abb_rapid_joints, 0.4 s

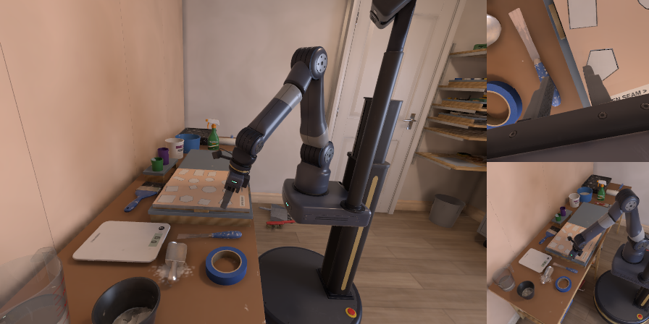R joints -40 30 100 -21 41 58, 431 240 105, 29 -6 -95, -8 -100 4, 42. Torso joints 433. Base. Camera 410 901 484, -4 -94 -34, -100 2 7
MoveAbsJ [-39.5,30.1,99.8,-20.7,40.8,58.2], vmax, fine, tool0;
g_MoveTo 42.4;
Set_torso [432.5];
Set_base [0.0,0.0,0.0];

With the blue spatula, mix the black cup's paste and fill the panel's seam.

MoveAbsJ [-45.7,32.3,99.4,-12.2,40.4,51.6], vmax, fine, tool0;
Set_base [0.0,-0.2,0.0];
